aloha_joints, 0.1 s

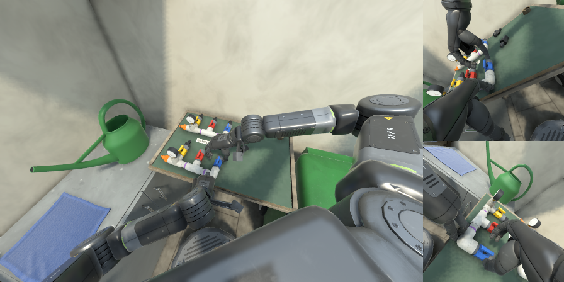R joints 85 64 -107 125 61 -39 23, 374 -172 89, 0 0 -100, 66 75 0, 46, tips 15 16 125, 24 77 126, 6 77 126, -10 40 66, -22 39 60. L joints 32 8 -79 123 2 -100 59, 257 -89 39, 0 0 -100, -90 44 0, 96, tips 15 12 123, 24 -105 125, 6 -106 125, -10 -40 66, -21 -39 60. Torso joints 370. Base. Head -20 49. Camera 65 -29 598, 61 -23 -76, -35 -94 0
[0.556, 0.140, -1.386, 2.148, 0.031, -1.740, 1.026, 1.00, 0.015, 0.012, 0.123, 0.024, -0.105, 0.125, 0.006, -0.106, 0.125, -0.010, -0.040, 0.066, -0.021, -0.039, 0.060, 1.484, 1.121, -1.859, 2.190, 1.067, -0.683, 0.401, 0.48, 0.015, 0.016, 0.125, 0.024, 0.077, 0.126, 0.006, 0.077, 0.126, -0.010, 0.040, 0.066, -0.022, 0.039, 0.060, 0.370, 0.000, 0.000, 0.000, -0.357, 0.863]

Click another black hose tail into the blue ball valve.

[0.556, 0.140, -1.386, 2.148, 0.031, -1.740, 1.026, 1.00, 0.015, 0.011, 0.123, 0.023, -0.106, 0.124, 0.006, -0.107, 0.125, -0.010, -0.040, 0.066, -0.021, -0.039, 0.060, 1.489, 1.123, -1.858, 2.190, 1.078, -0.687, 0.395, 0.48, 0.015, 0.016, 0.125, 0.024, 0.077, 0.126, 0.007, 0.077, 0.126, -0.010, 0.040, 0.066, -0.021, 0.040, 0.059, 0.370, 0.000, 0.000, 0.000, -0.357, 0.863]
